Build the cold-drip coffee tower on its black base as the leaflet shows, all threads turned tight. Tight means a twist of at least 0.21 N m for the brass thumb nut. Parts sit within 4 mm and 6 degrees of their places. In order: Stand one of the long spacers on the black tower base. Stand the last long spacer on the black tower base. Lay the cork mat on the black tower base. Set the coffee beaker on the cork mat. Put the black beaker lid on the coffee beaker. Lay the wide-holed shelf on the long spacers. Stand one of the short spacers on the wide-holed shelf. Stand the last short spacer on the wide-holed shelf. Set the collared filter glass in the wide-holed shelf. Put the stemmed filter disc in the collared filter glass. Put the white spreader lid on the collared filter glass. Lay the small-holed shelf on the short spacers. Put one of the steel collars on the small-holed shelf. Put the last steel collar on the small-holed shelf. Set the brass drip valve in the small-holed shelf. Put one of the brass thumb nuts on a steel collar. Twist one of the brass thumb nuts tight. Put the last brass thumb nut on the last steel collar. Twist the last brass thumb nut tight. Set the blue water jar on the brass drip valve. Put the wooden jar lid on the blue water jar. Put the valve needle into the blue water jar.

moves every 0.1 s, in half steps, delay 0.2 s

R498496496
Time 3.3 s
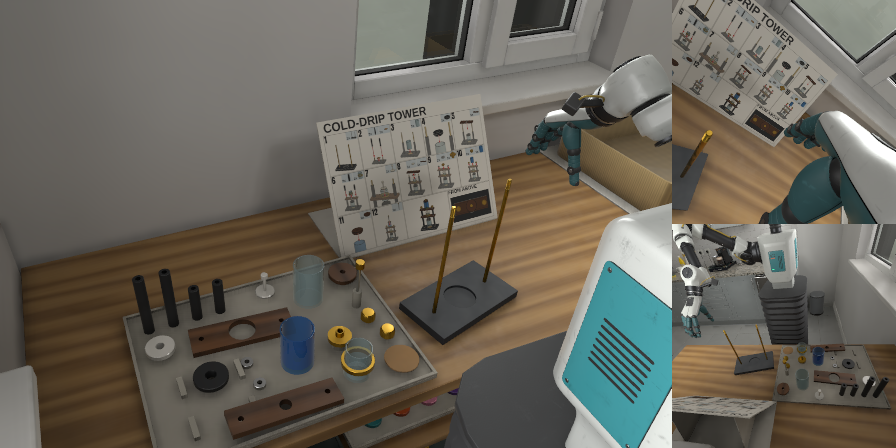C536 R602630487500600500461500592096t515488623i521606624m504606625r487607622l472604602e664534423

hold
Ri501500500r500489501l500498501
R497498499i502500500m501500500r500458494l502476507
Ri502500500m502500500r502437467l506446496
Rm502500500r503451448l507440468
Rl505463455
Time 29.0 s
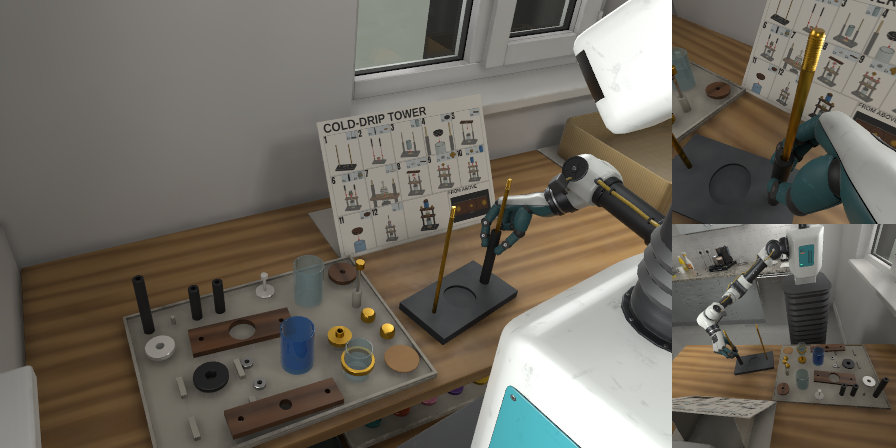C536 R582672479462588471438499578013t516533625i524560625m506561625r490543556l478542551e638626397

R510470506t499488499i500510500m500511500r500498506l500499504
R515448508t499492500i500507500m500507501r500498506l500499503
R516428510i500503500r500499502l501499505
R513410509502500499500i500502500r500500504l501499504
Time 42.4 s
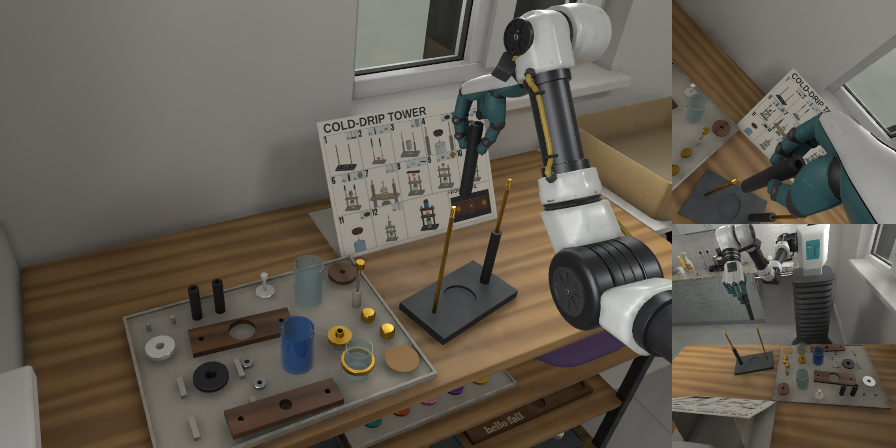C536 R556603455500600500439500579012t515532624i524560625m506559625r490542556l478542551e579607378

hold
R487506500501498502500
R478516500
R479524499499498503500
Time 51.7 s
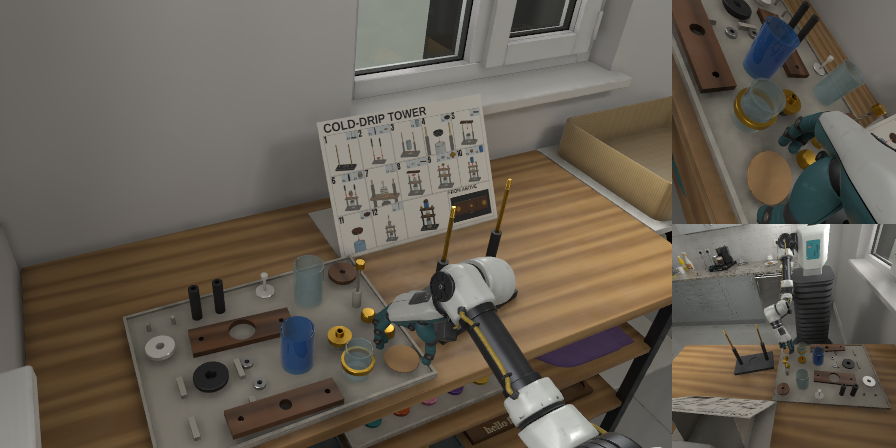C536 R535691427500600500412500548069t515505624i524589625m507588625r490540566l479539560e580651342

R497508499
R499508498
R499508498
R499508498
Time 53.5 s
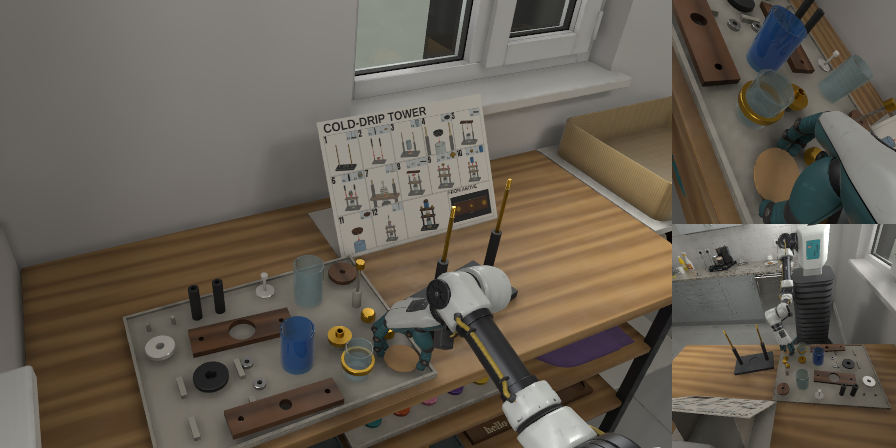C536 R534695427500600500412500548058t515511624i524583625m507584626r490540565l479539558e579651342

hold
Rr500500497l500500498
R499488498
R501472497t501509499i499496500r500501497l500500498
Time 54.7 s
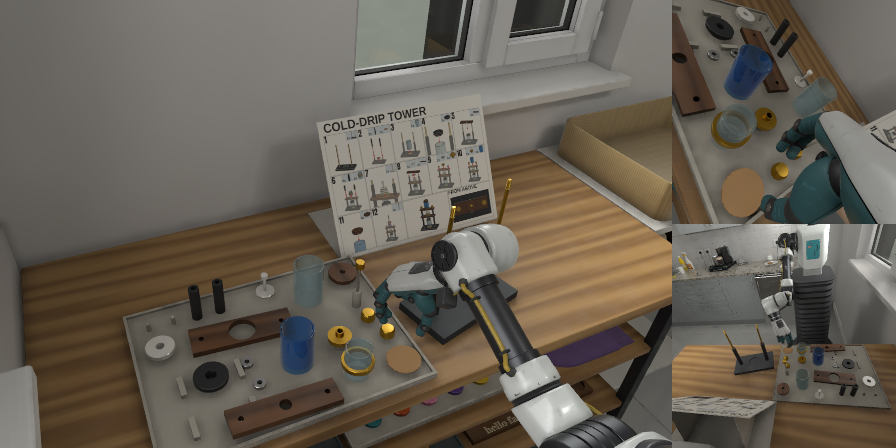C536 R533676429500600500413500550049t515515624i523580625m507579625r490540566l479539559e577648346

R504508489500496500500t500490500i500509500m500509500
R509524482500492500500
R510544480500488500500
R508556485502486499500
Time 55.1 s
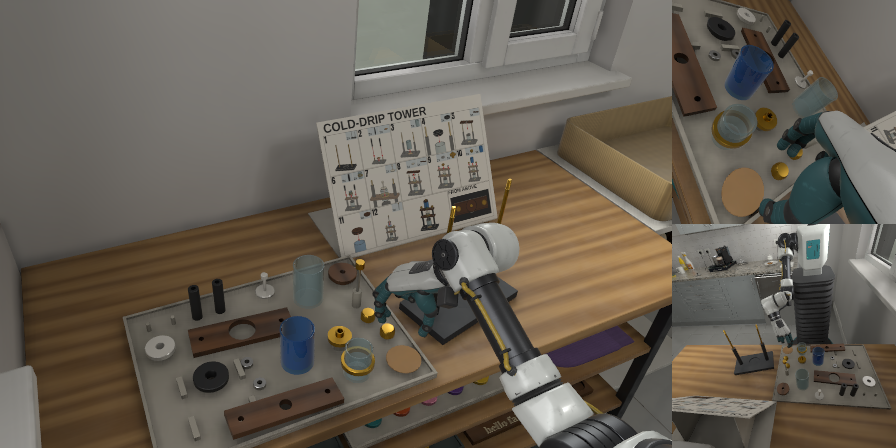C536 R534677428500600500413500549061t515509624i523585626m507585625r490540566l479539559e578648346

R505558491500488500500
R500546496
R499528498
hold
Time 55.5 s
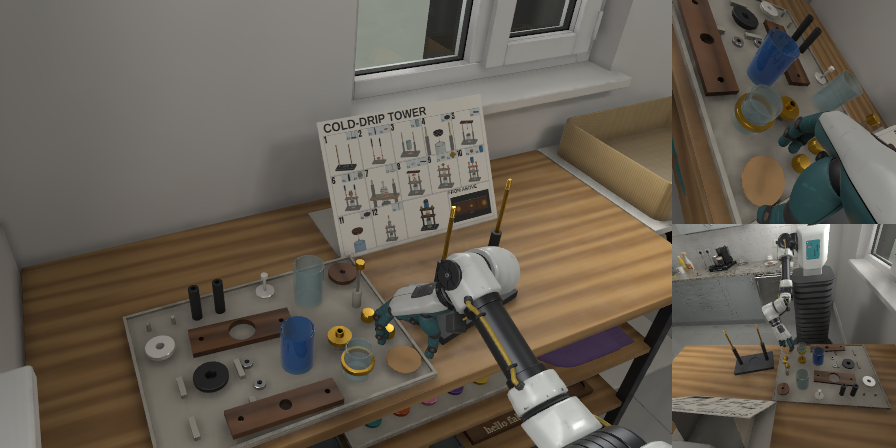C536 R535688426500600500409500541068t515505624i523588626m507588625r490540566l479539559e581650344

hold
hold
R499498498
R499502498502500499500
R498506496
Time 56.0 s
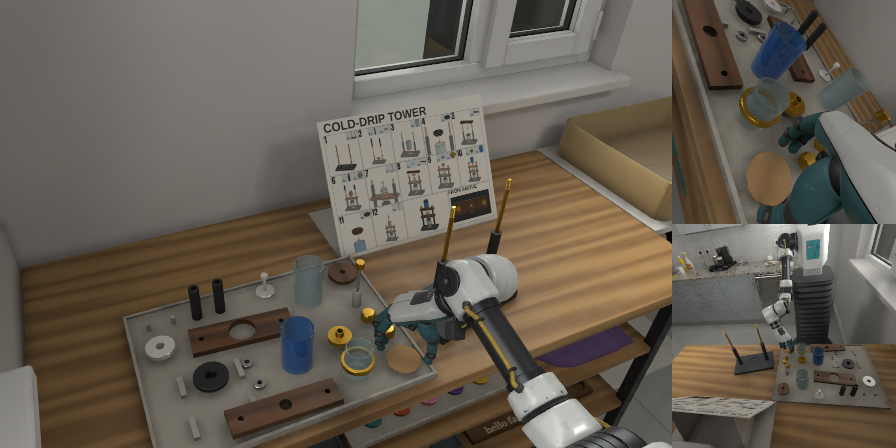C536 R535691426500600500409500541068t515505624i523588626m507588625r490540566l479539559e581650344

R498508496
R498508496
R499508498
R499508498
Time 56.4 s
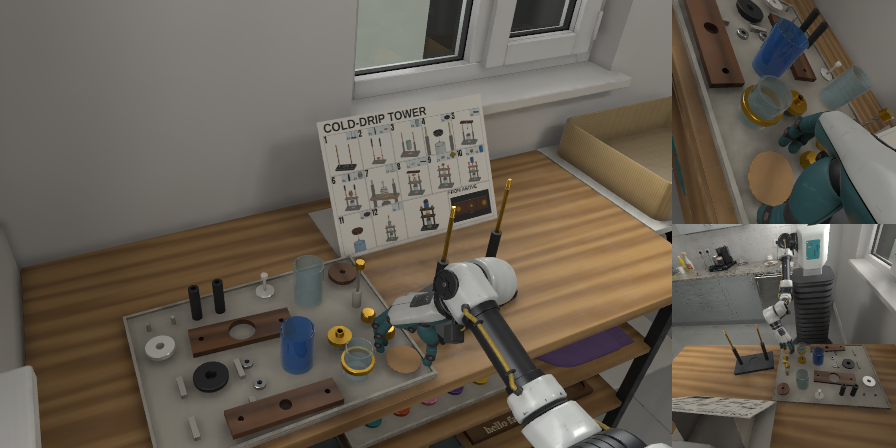C536 R535692426500600500409500541068t515505624i523588626m507588625r490540566l479539559e581651343

R499508498
R499506498
hold
hold
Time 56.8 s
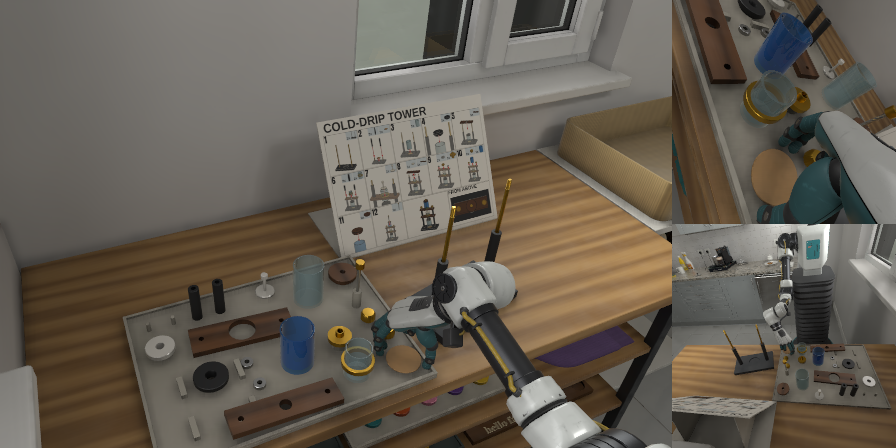C536 R535695426500600500409500541068t515505624i523588626m507588625r490540566l479539559e581651343

Rt500504500i500498500m500498500
Rt500506500i500496500m500495500
Rt500506500i500496500
R498498496t500505500i500496500m500495500
Rt499500500i500495500m499500500
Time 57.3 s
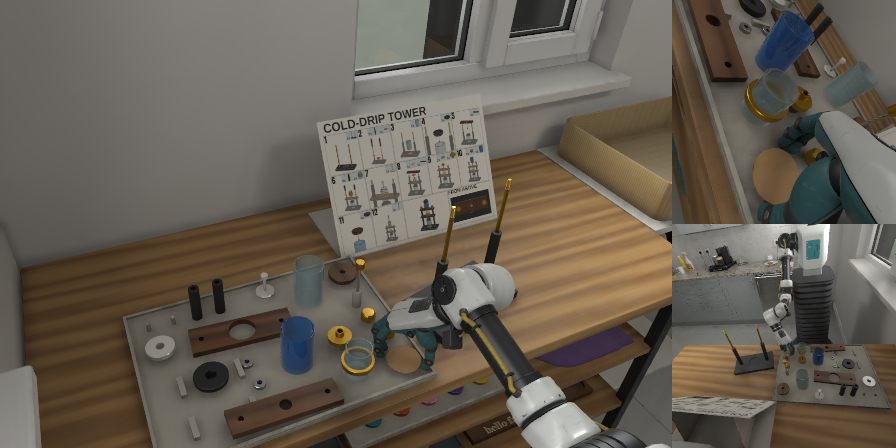C536 R535695426500600500409500541063t515508624i523587626m507586625r490540566l479539559e581651343

Rt500499500
Rt500503500i501500500m500499500
Rt501509500i500499500m500496500r500500498l500501499
Rt501511500i500498500m500495500r500500497l501500497
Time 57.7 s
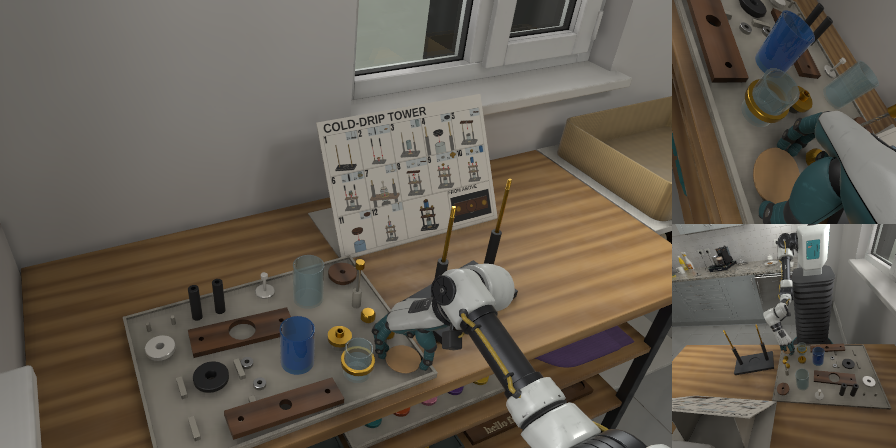C536 R535695426500600500409500541059t515509624i524583626m506584625r490540566l479539559e581651343

Ri499497500l501501497
Ri499495499m500495499r500500497
Ri499495500r500500497l501500498
Rl500500498
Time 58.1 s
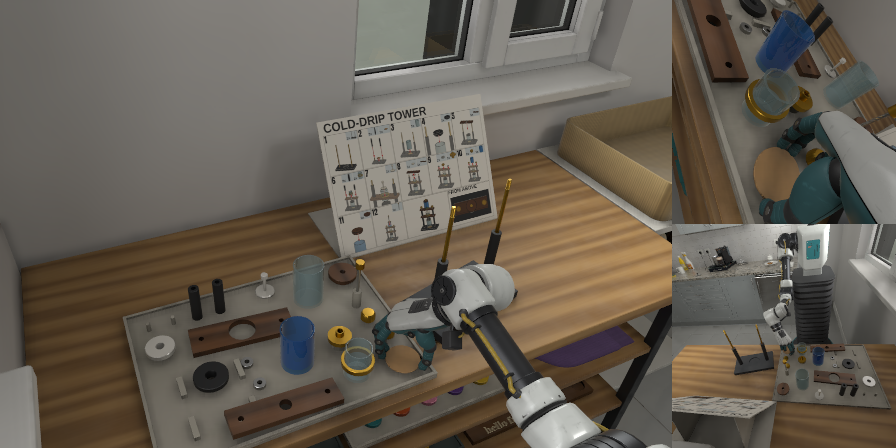C536 R535695426500600500409500541057t515511625i524583626m506584626r490541563l479539557e581651343

Ri500496500r500500497l500500498
R499492498
R501476497r500501497l500501498
R500454500
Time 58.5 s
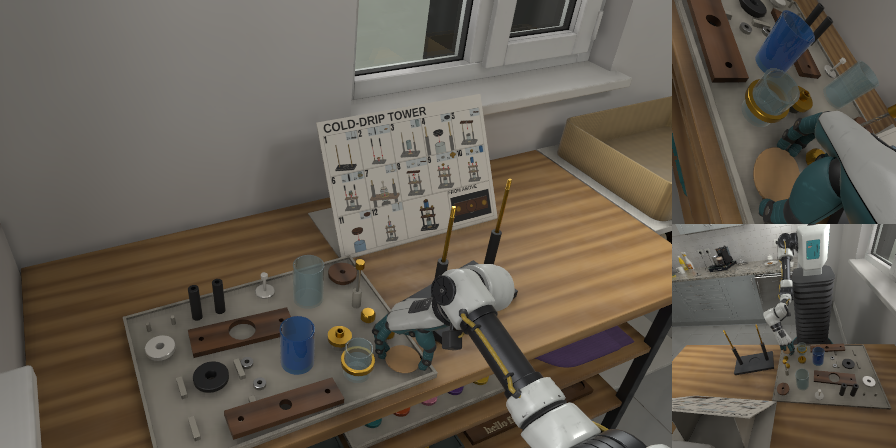C536 R535695426500600500409500541057t515511625i523583626m506583625r490540560l479540554e581651343

R497430504500504500500
R494410510500506500500r499501499l500501499
R490396516500508500500
R488388521500508500500
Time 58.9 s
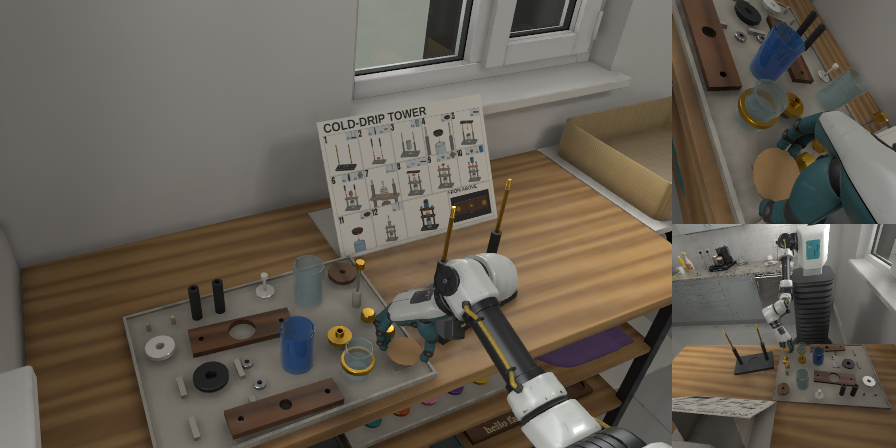C536 R535688427500600500409500542057t515511625i524583625m506583625r490541557l479541552e580650344

R486386522500508500500r500501499l500500499
R487386524500508500500
R487388524500508500500t499499500m500499501r500500501l501499501
R487386524500510500500t499496500r500498507l501498506
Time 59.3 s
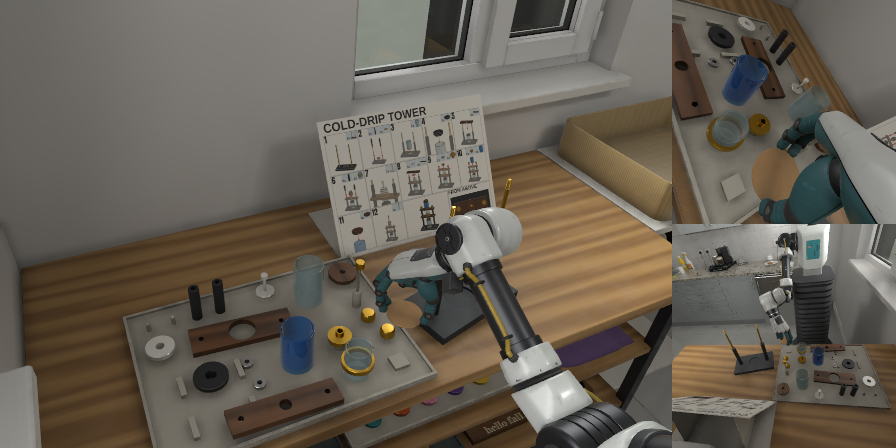C536 R533668431500600501412500547050t516515625i524581625m506581625r490542556l478542551e577645350

R488396521500508500500
R493434512l500499504
Rr500500502l500500502
Rr500500502l500500502
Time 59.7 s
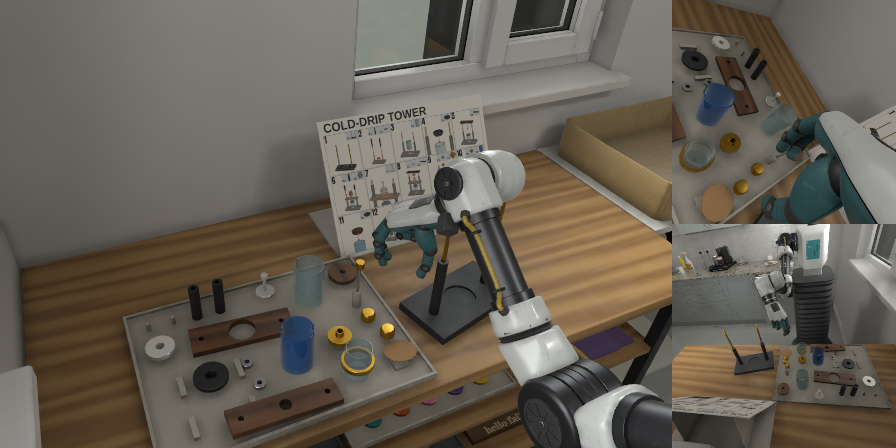C536 R530647436500600501415499552049t515515625i523579625m506580626r490541562l479539556e571635358

R500498496t500497500i500503500m500503500r500500502
R505514491r500500502l500500502
R512536483500498500500
R521564474500496500500
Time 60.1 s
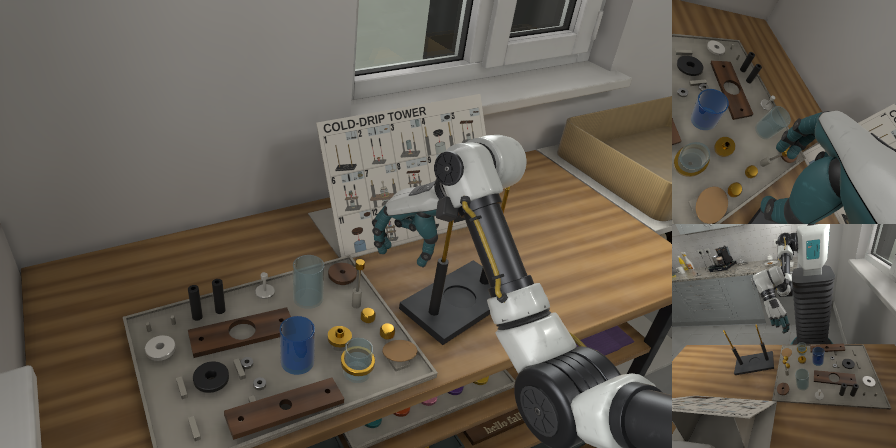C536 R530644436500600500415499552053t515513624i523581625m506581626r490541565l478539559e571634359

R527584469500494500500
R530596466500494500500
R529600464500494500500
R528600467500494500500
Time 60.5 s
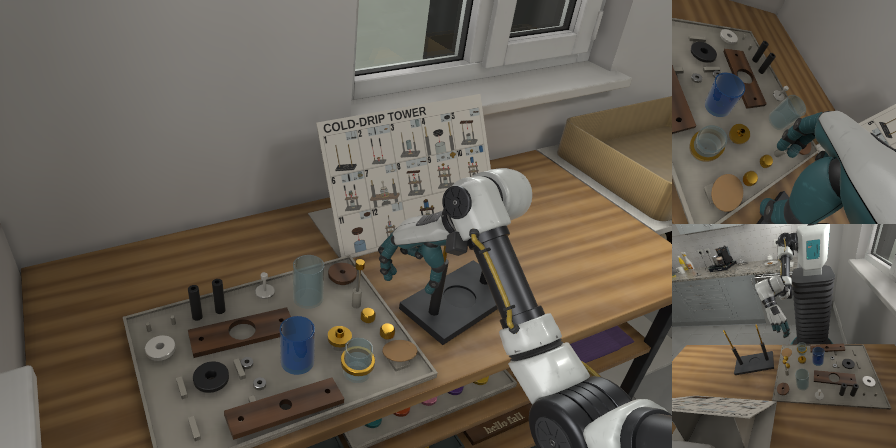C536 R535658432500600500413500550055t515512624i524582625m506583626r490541566l478539560e575641354

R527602469
R519596475500496500500
R512586483500496500500
R505568491
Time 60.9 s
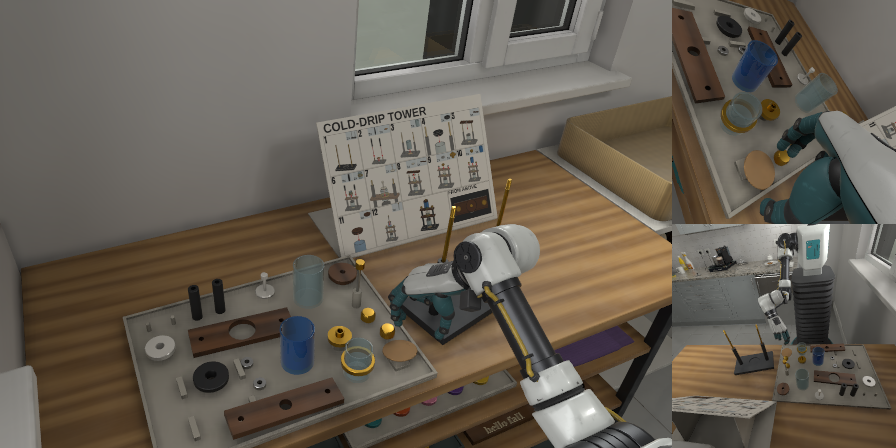C536 R540675427500600500412500547055t515512624i524582625m506583626r490541566l478539560e584650345

R503550496
R499524498
R498508496
hold
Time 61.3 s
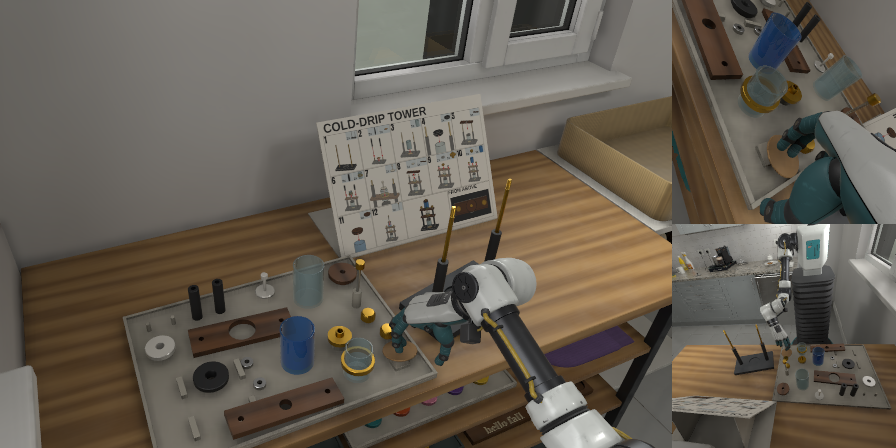C536 R542691425500600500411500545055t515512624i524582625m506583626r490541566l478539560e586653341

hold
hold
R499498498
R500500500
R500502500
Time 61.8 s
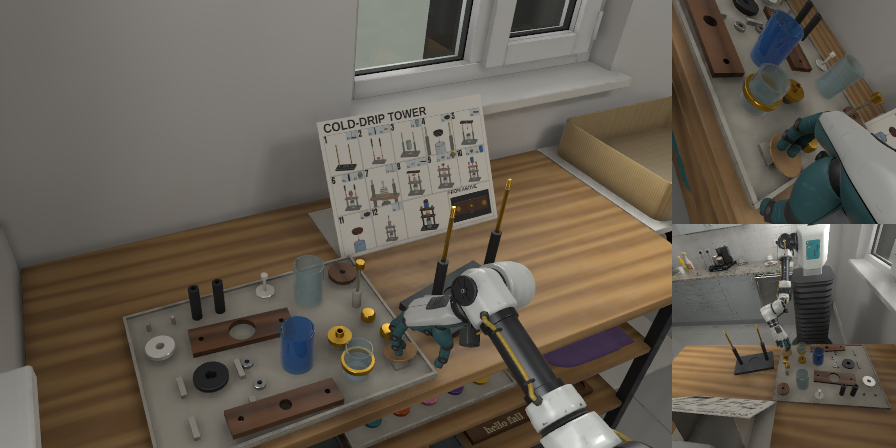C536 R541692425500600500411500545055t515512624i524582625m506583626r490541566l478539560e586653341

R499502498
R499502498
R500502496
R501502497
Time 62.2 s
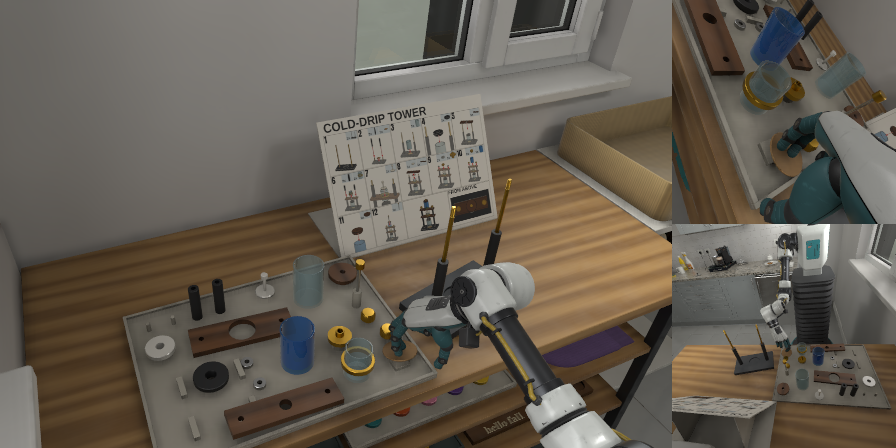C536 R541693425500600500411500545055t515512624i524582625m506583626r490541566l478539560e586653341

R499502498
R499502498
R499496498
hold
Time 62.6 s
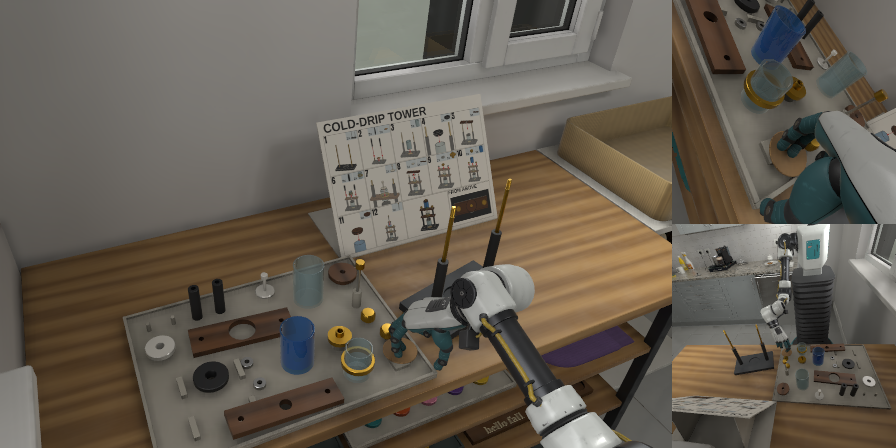C536 R541693425499600500411499545055t515512624i524582625m506582625r490541566l478539560e586653341

hold
Rm501500500
hold
hold
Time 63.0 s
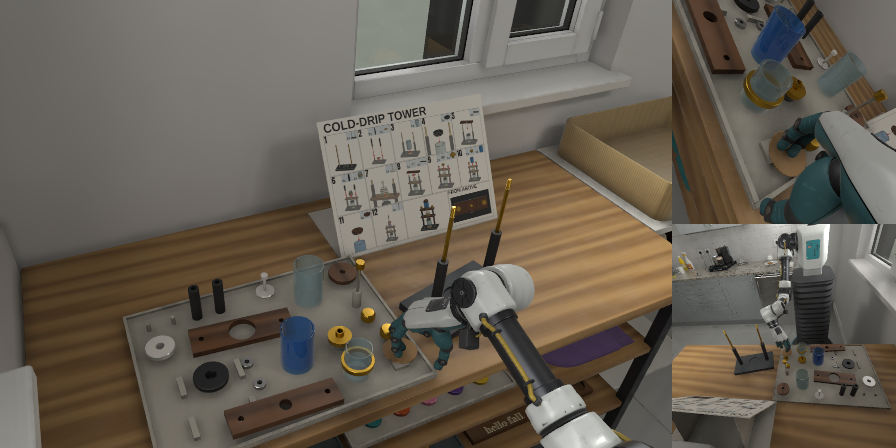C536 R541693425500600500411500545055t515512624i524582625m506583626r490541566l478539560e586653341

hold
R498498496m499500500
R499498494501500497500
R500500491
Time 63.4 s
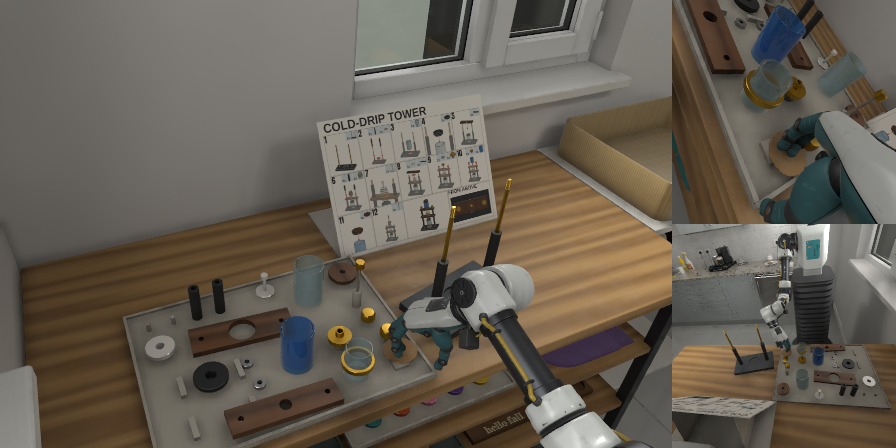C536 R541693425500600500411500545055t515512624i524582625m507582626r490541566l478539560e586653341

R499500489
R498500487
R499500485m501499500
R499500483
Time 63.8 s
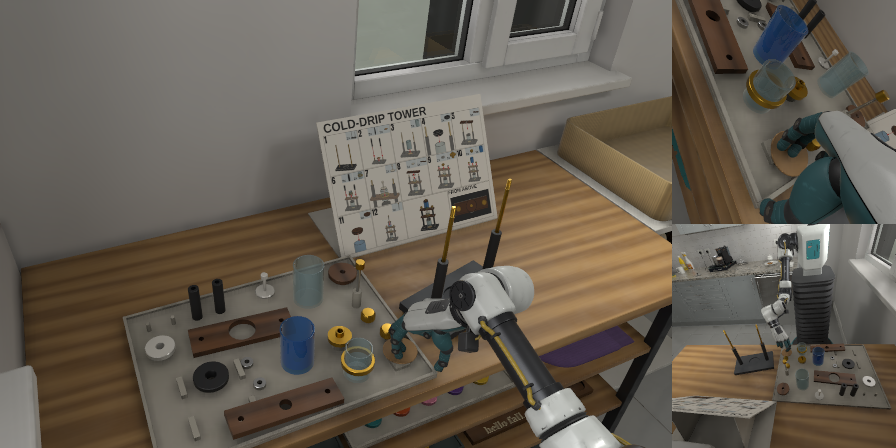C536 R542693424501600501411500546056t515512624i524582625m506583625r490541566l478539560e586654340

R499500483
R499500485
R498500487
hold
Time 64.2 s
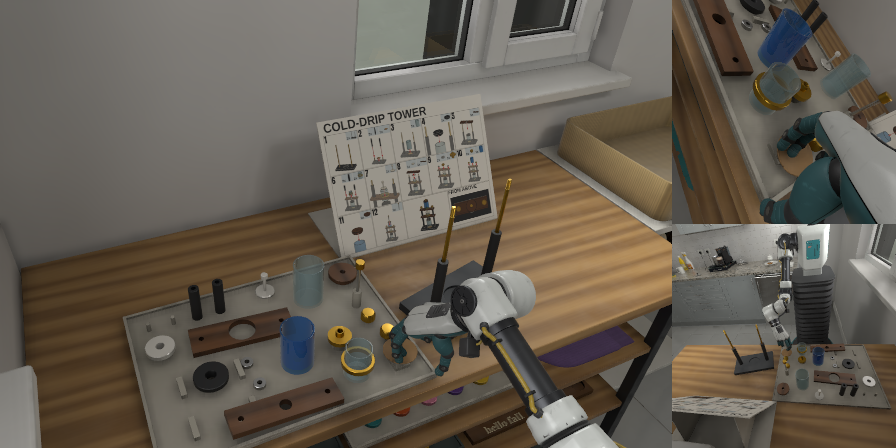C536 R542693422500600501411500546055t515512624i523582625m506582625r490541566l478539560e586655338

R499500494
hold
hold
hold
R499494498
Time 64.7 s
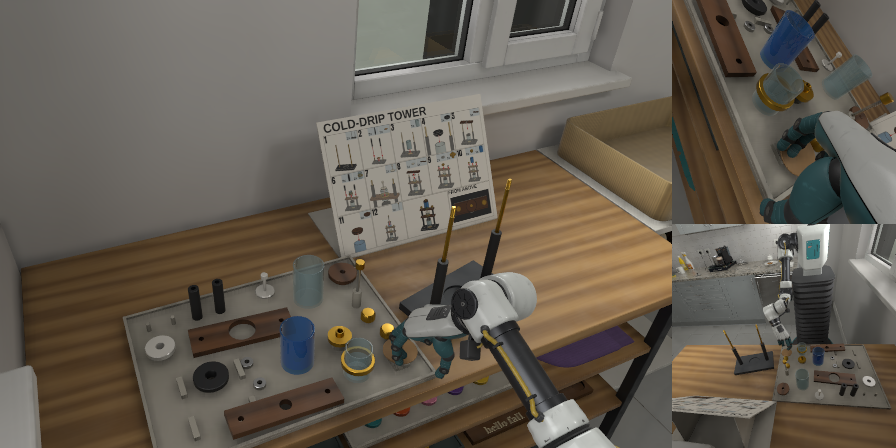C536 R542693421500600501411500546055t515512624i523582625m506582625r490541566l478539560e586655337

R499490498498500501500t500494500i500506500m500506500
R493486503t500491500i500509500m500511500
R486484509t500492500m500509500
R473486517m500504500
R466492523
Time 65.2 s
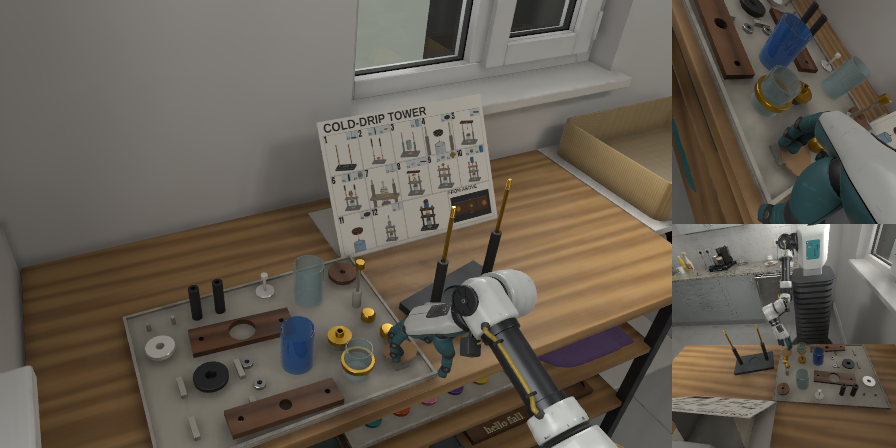C536 R541692421500600500411500546069t515505625i524589625m507590625r490541566l478539560e586655337

R466496523
R473496517
R483496510
hold
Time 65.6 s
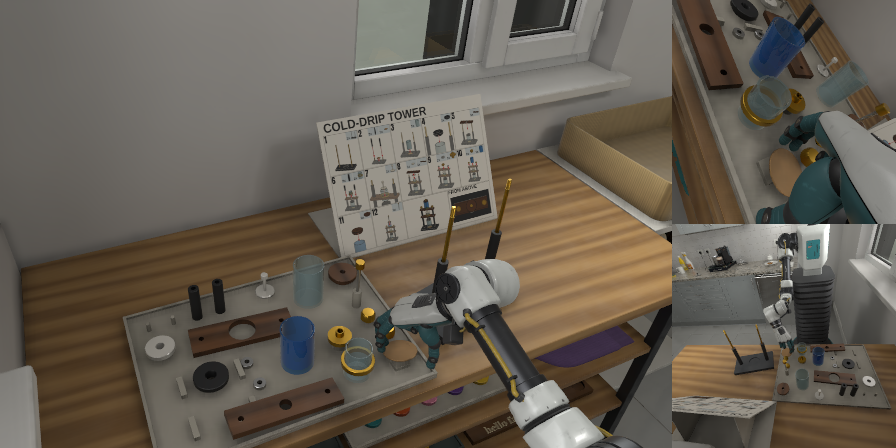C536 R535691426500600500411500546074t515502625i523591625m507592625r490541566l478539560e581652341

hold
hold
R496488511500492500500t500506500i500493500m500494500
R491482527501484502500t500512500i500487500m500488500
R485482547502474504500t500511500i500488500m500488500
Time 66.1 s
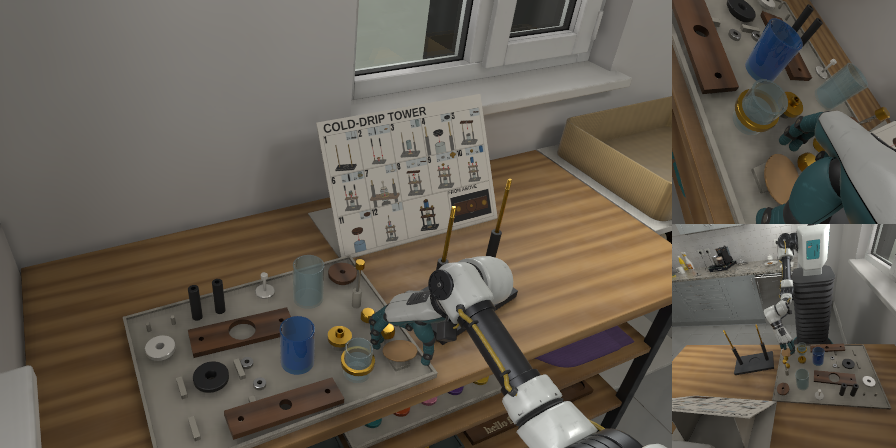C536 R534691427500600500411500546074t515502625i524591625m507592625r490541566l478539560e579650343

R481492553503470505500t500510500i500495500m500489500
R482498555503470507500t500503500i500495500m500495500
R483504548503474505500t500502500m500496500
R489510532503480505500t500503500
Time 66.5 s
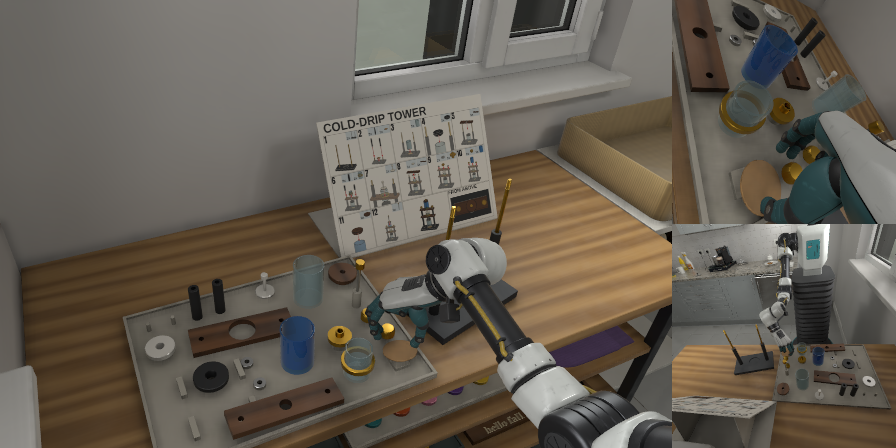C536 R531689435498600500405498532049t515515625i523578625m507578625r490541566l478539560e578642354

R494518516502488504500m500498500l501500499
R499520503l501500500
hold
hold
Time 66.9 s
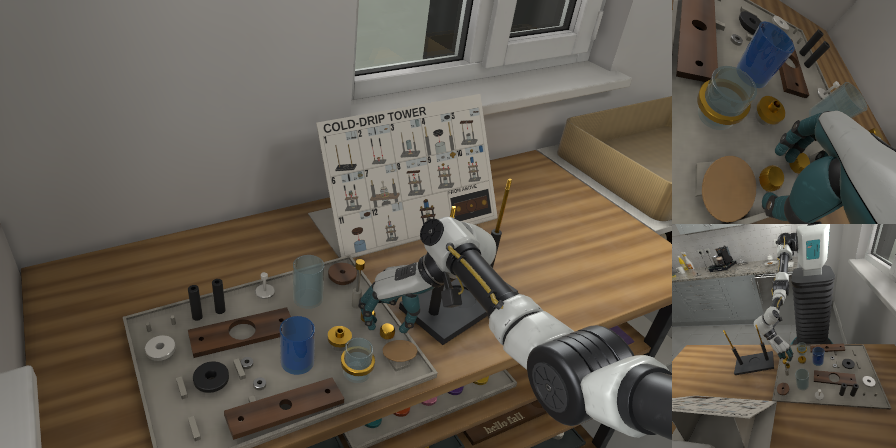C536 R529692442495600501402495518041t515518625i523575625m507574625r490541566l478539560e575629365

hold
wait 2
R500500496
R500502496
R500504496
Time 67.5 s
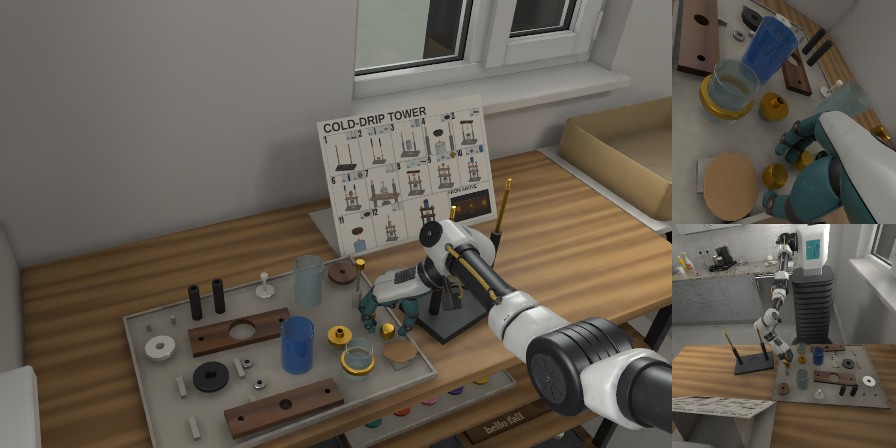C536 R529694442494600501402494517040t515519625i523575625m506574625r490541566l479539560e574628366

R498502496
R498502496
R500502496
hold
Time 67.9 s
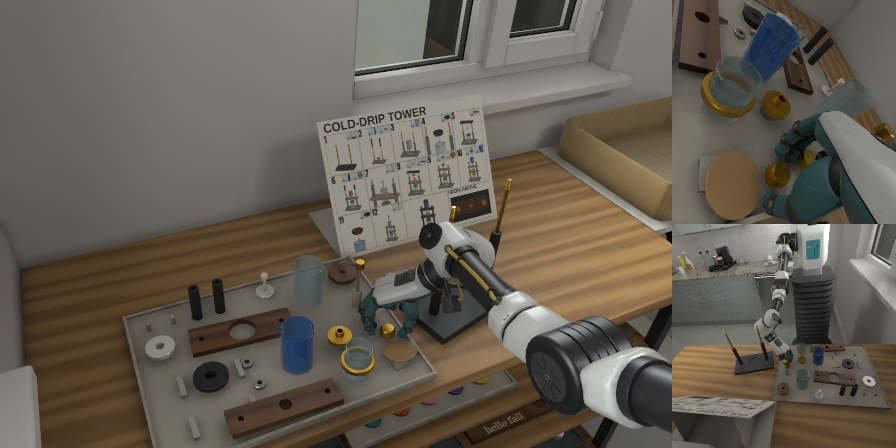C536 R529695442494600501402494517040t515519625i523575625m506574625r490541566l479539560e574627366

hold
hold
R500498496500498500500
R499498494
R499498489
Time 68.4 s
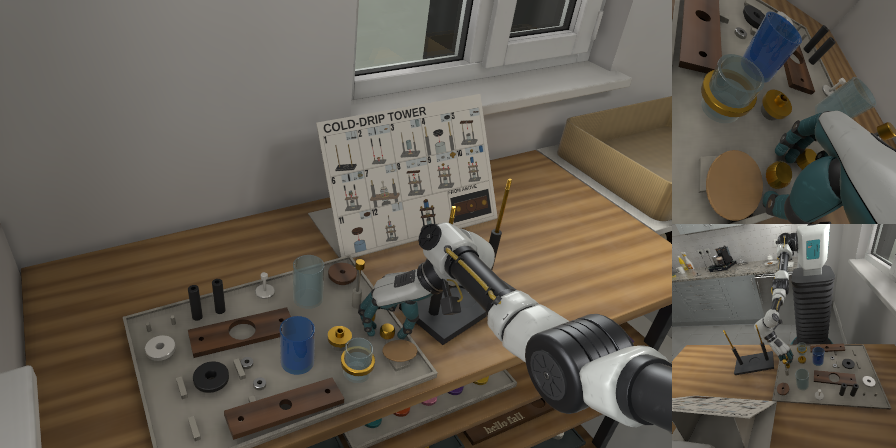C536 R529696442494600501402494517040t515519625i523575625m506574625r490541566l479539560e574627366

R499496485
R499496483
R499496483
R498498486t501500500
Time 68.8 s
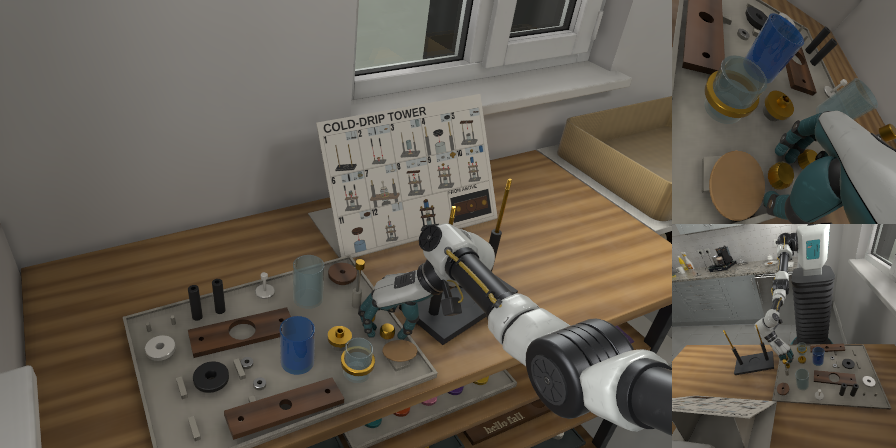C536 R529696442494600501402494517040t514520624i523575625m506574625r490541566l479539560e575629365

R498498486
R498498487
R499498489
R498496492
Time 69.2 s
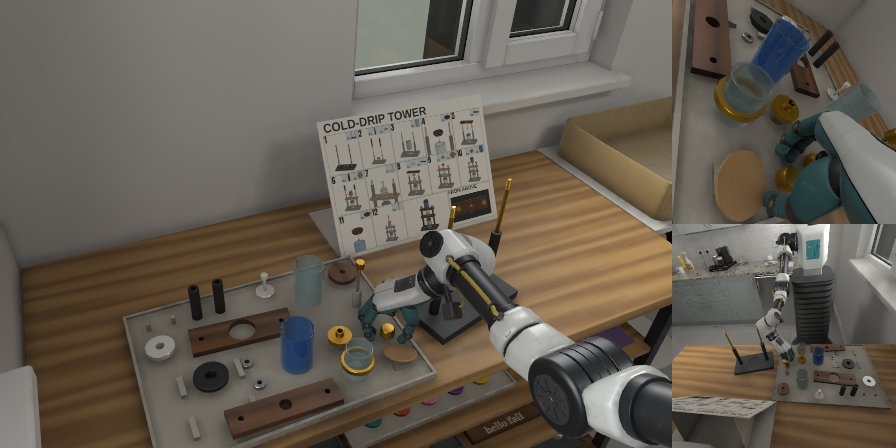C536 R528696439494600501402494516040t514519624i523575625m506574625r490541566l479539560e575633362

hold
Rt501499500
R500498496t501499500
hold
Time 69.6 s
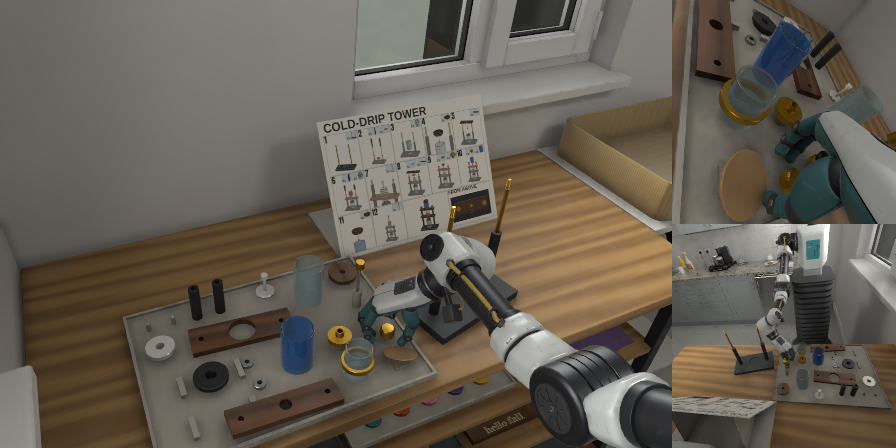C536 R528696438494600501402494516039t515520624i523575625m506574625r490541566l479539560e576635361

hold
R501494497
R499492498501502502500
R499488498
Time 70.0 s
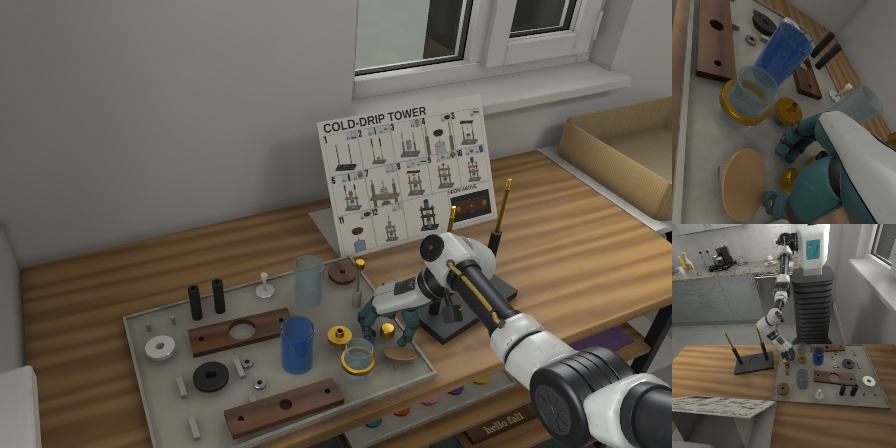C536 R528696437494600501402494516040t515519624i523575625m506574625r490541566l479539560e576635361

R499486498
R499484498t499500500
R499482498
R499480498
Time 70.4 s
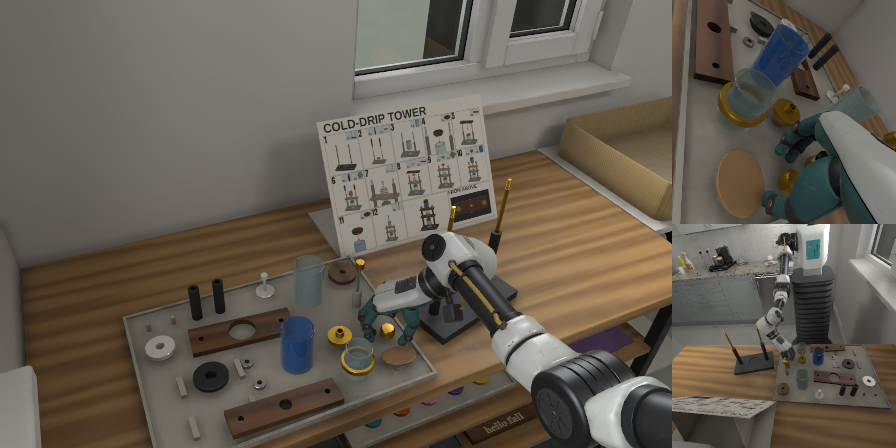C536 R528694437494600501402494517040t516519624i523575625m506574625r490541566l479539560e576636360

R499480498
hold
hold
hold
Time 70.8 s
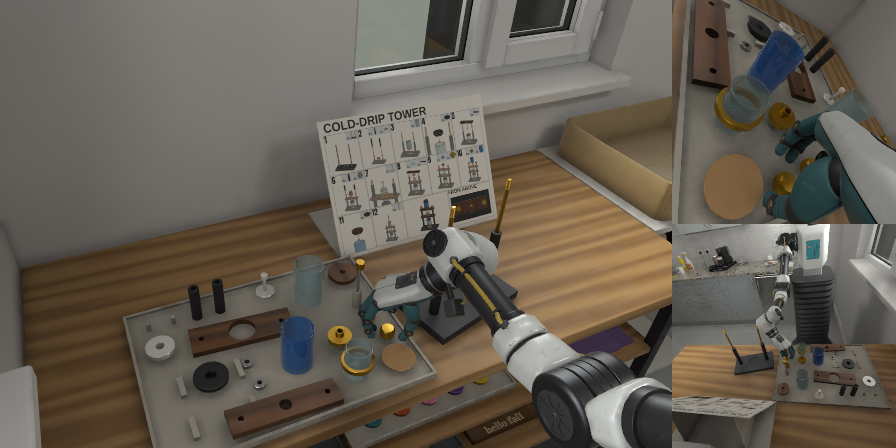C536 R528692438494600501402493517040t515519624i523575625m506574625r490541566l479539560e577636360

R502480495501504497500t500494500i500506500m500507500
R504466489501510497500t500483500i500517500m500518500
R508466474500520496500m500516500
R514480460497528495500
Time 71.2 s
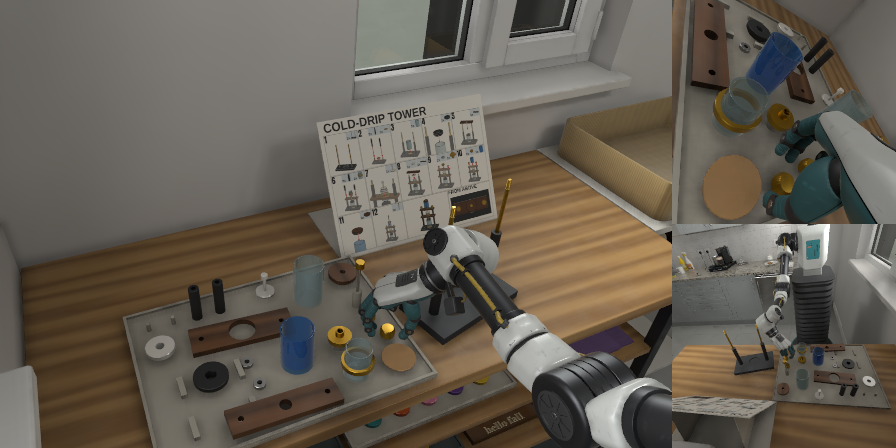C536 R528690438494600501402494518043t515518624i524576625m507575625r490541566l479539560e577637359

R517496452497532493500
R516506455497532493500
R511518468497524495500
R506524484499516498500
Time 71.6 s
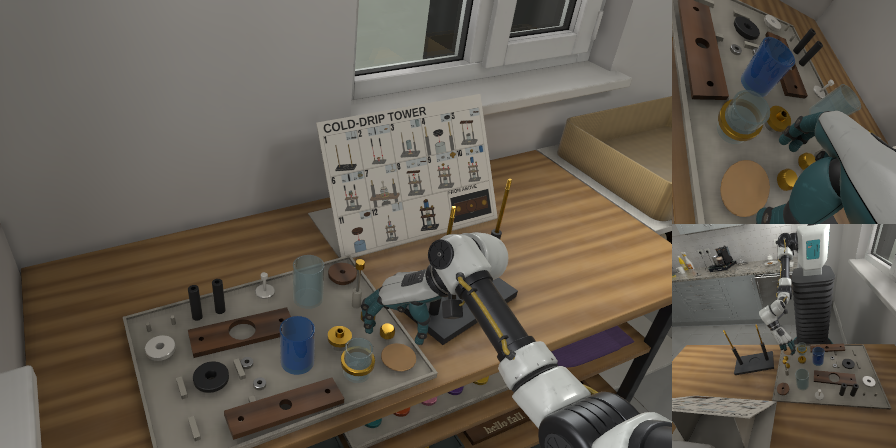C536 R531686432498600501406497534074t515503624i524591625m507591625r490541566l479539560e578646350

R502518495
hold
hold
R499496498
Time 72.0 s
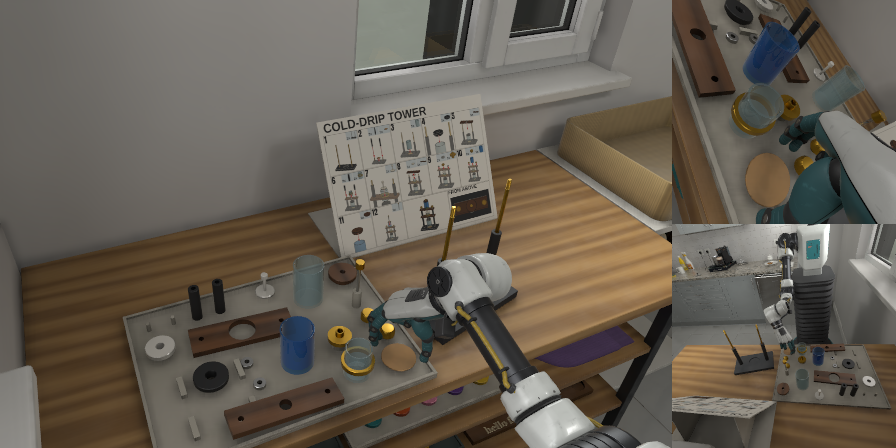C536 R533691427500600500411500546074t515502624i524591625m507591625r490541566l479539560e579650343

hold
R499500498
R499504498501500497500
R499508498
R499508498
R498508496
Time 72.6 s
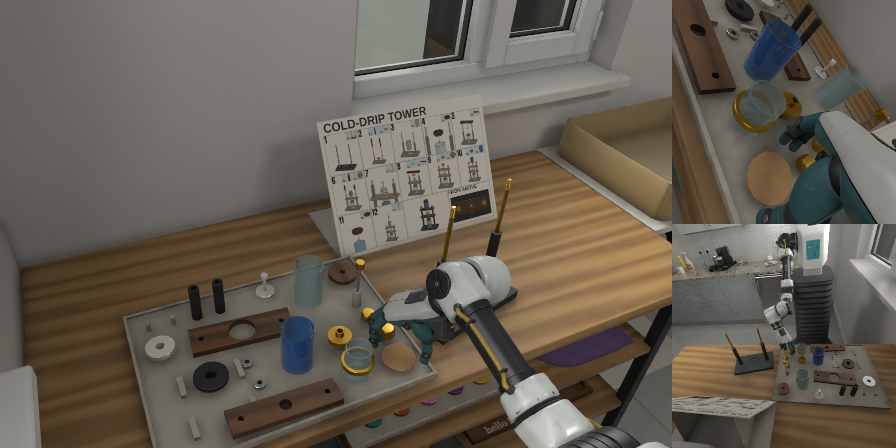C536 R533692428501600500411500546074t515502624i524591625m507591625r490541566l479539560e579650343

R498508496
R499508498
R499508498
R499506498
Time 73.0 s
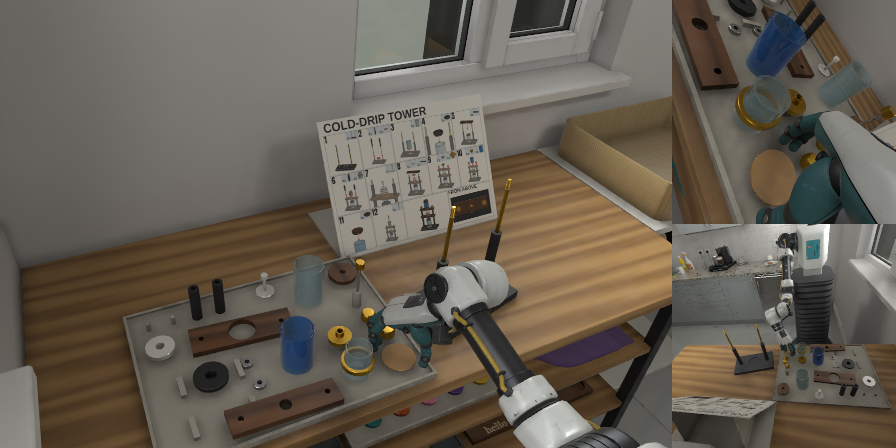C536 R533694427501600500411501546074t515502624i524591625m507591625r490541566l479539560e578650343

hold
hold
hold
R499498498
